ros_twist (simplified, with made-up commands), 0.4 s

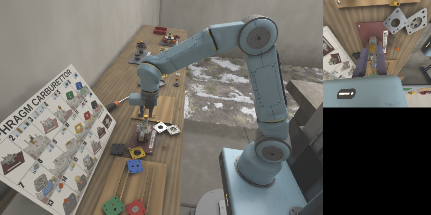R 537 -44 98, 0 1 -100, -99 -17 0, 22. Camera 453 536 579, 5 -80 -60, -99 -12 8

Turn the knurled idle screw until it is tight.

twist: {linear: {x: 0.009, y: 0.007, z: -0.007}, angular: {x: 0.00, y: 0.00, z: -0.46}}
gripper: {position: 0.008}
